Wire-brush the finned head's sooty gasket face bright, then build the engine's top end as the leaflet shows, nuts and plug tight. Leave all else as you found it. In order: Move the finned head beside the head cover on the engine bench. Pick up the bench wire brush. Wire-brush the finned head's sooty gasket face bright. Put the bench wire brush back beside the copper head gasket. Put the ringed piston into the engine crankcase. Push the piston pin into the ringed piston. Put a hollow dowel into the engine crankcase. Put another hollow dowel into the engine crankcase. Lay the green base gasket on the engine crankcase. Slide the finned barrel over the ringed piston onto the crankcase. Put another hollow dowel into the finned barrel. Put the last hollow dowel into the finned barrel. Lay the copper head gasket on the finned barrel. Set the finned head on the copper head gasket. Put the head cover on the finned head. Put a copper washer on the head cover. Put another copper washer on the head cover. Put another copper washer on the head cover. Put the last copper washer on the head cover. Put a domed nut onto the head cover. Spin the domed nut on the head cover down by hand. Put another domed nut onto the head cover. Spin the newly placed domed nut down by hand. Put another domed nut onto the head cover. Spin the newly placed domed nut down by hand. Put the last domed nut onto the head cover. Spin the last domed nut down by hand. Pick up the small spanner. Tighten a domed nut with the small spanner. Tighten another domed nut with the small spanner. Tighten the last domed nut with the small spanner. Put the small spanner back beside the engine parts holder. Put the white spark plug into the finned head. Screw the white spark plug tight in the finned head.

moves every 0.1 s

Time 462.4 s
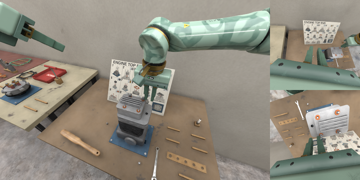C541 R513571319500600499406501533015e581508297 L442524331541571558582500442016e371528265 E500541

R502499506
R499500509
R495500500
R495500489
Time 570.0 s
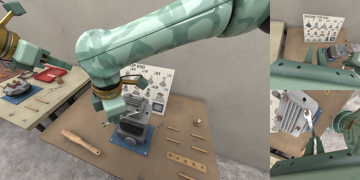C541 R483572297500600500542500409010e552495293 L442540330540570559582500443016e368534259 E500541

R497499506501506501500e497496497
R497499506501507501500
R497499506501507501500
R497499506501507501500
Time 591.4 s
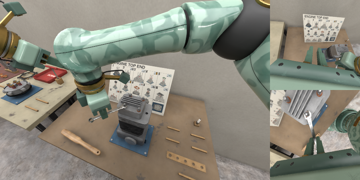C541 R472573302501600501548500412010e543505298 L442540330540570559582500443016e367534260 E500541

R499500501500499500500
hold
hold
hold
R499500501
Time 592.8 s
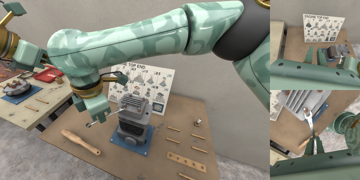C541 R471572298500600500556500417010e543506297 L442540330540570558582500443016e368534259 E500541

R491492505500513500500
R491490509500516501500
R493490512500518501500
R499494520500523501500
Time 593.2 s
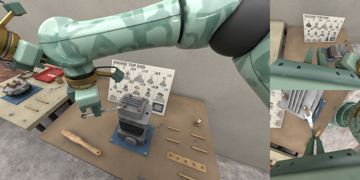C541 R468569301499600500538500407010e539503295 L442540330540570558582500443016e368534259 E500541

R506497529500528500500
R512499534500530501500e507502503
R516499534501531501500e509504505
R519500533501531500500e509504505
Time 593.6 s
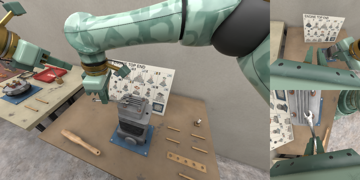C541 R472568314499600500496500400010e541503296 L442540330540570558582500443016e368534259 E500541

R521498534500531500500e511505505
R524499533500531501500e513505506
R527500532500530501500e514503505
R530499531500530500500e517505505
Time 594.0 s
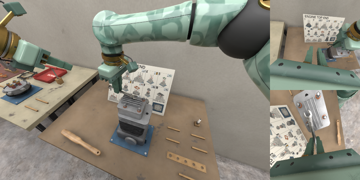C541 R481569329499600500452500412010e547505298 L442540330540570558582500443016e368534259 E500541

R530499527500529500500e517504504
R522503519501523500500e512503503
R513506511501517500500e505500501
R509506506500514500500e504501501
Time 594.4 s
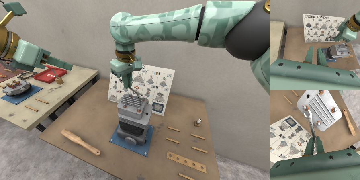C541 R491570338500600501425500434010e552507299 L442540330540570558582500443016e368534259 E500541

R509505505500512500500
R508505504500510500500
R506504503500507500500
R503502501500504500500e505507503
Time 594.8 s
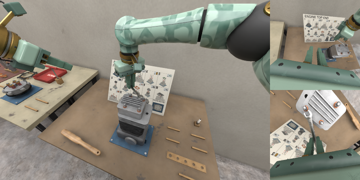C541 R494572340500600500416500446010e554507300 L442540330540570558582500443016e368534259 E500541

hold
hold
hold
hold
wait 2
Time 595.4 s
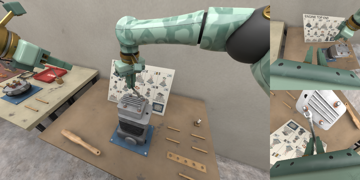C541 R494572340500600500415500447010e555509300 L442540330540570558582500443016e368534259 E500541

R501500500500503500500
R503500501499506500500
R505499501499507500500
R506499502500507501500
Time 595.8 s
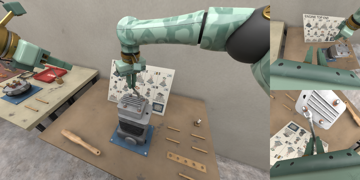C541 R495573340500600499413500451010e555508300 L442540330540570558582500443016e368534259 E500541

R506499502501508501500
R506499502500507500500
R505499502500507500500
R505499502500507500500
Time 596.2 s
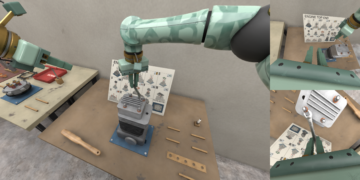C541 R497572341499600500408499461010e557508300 L442540330540570558582500443016e368534259 E500541

R506499501500507500500
R506499500500507500500
R504499499
R503499497
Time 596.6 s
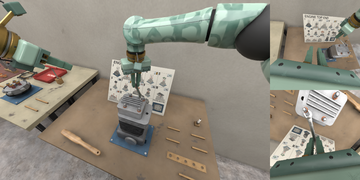C541 R499572342499600500404499471010e558507300 L442540330540570558582500443016e368534259 E500541

R503499496
R503499495
R503500495
R502500495
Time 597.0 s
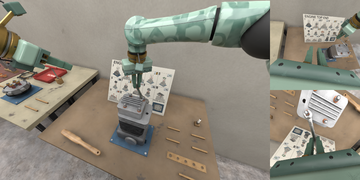C541 R501572340499600500404499471010e560506299 L442540330540570558582500443016e368534259 E500541

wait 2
R500499499
hold
R502499500500502500500
R506499501500509500500
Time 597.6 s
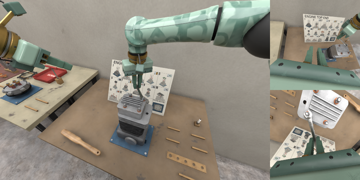C541 R501572339500600500404500471010e561506299 L442540330540570558582500443016e368534259 E500541

R511498502500515500500e507498499
R514498501500520500500e512501500
R517499501500523500500e514498498
R518500499500524500500
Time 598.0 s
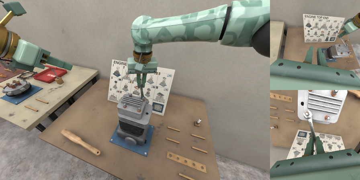C541 R505572340500600500400500494010e565505299 L442540330540570558582500443016e368534259 E500541

R518499498500524500500e513494496
R517499496499524500500e516499497
R517499495499524500500e515497496
R517499493500524500500e515495495
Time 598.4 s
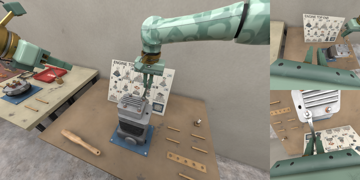C541 R513572340499600500405500530010e571503297 L442540330540570558582500443016e368534259 E500541

R517499492500524500500e518496494
R516500490500524500500
R515500489499524500500
R514500488499524500500e514495493
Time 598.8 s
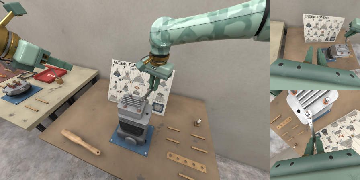C541 R520572336499600500424499565010e578500294 L442540330540570558582500443016e368534259 E500541

R513499487500524500500e516497493
R512499485500524500500
R511499484499524500500
R509499484499523500500
